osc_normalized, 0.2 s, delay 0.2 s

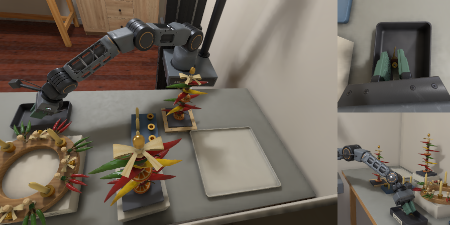R 430 -665 851, 20 -69 -69, -96 -28 -1, 18. Base. Camera 854 -263 1392, -59 18 -78, 13 98 13

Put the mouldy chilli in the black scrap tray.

[-0.001, -0.002, -0.030, 0.005, -0.003, 0.012, 0.36, 0.000, 0.000, 0.000]
